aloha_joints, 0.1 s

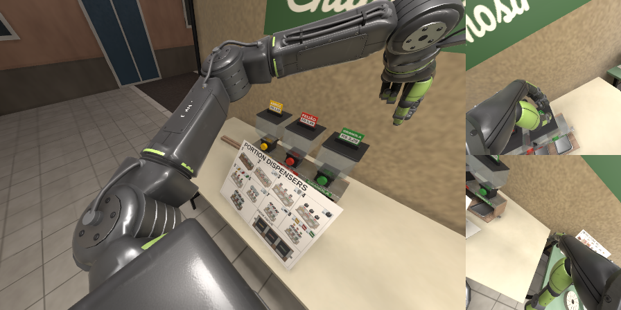R joints 120 87 -85 141 88 -89 54, 329 -302 390, 0 1 -100, 100 1 0, 96, tips 15 -26 115, 21 120 115, 4 120 116, -13 121 113, -28 116 93. L joints 112 24 -84 83 77 -74 65, 584 22 495, 11 -24 -97, -99 2 -12, 13, tips 15 -33 124, 23 -61 125, 6 -61 125, -10 -40 66, -22 -39 59. Torso joints 462. Base. Head 47 43. Camera 77 51 676, 50 54 -68, 73 -68 0
[1.957, 0.422, -1.460, 1.441, 1.342, -1.299, 1.127, 0.14, 0.015, -0.033, 0.124, 0.023, -0.061, 0.125, 0.006, -0.061, 0.125, -0.010, -0.040, 0.066, -0.022, -0.039, 0.059, 2.095, 1.521, -1.490, 2.460, 1.542, -1.547, 0.935, 1.00, 0.015, -0.026, 0.115, 0.021, 0.120, 0.115, 0.004, 0.120, 0.116, -0.013, 0.121, 0.113, -0.028, 0.116, 0.093, 0.462, 0.000, 0.000, 0.000, 0.818, 0.751]

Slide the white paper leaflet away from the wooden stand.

[1.955, 0.427, -1.459, 1.441, 1.343, -1.297, 1.125, 0.15, 0.014, -0.032, 0.124, 0.023, -0.062, 0.125, 0.006, -0.061, 0.125, -0.010, -0.040, 0.066, -0.021, -0.039, 0.058, 2.096, 1.514, -1.490, 2.461, 1.541, -1.550, 0.941, 1.00, 0.015, -0.026, 0.115, 0.021, 0.120, 0.115, 0.004, 0.120, 0.116, -0.013, 0.121, 0.113, -0.029, 0.118, 0.091, 0.462, -0.001, -0.002, 0.000, 0.817, 0.751]
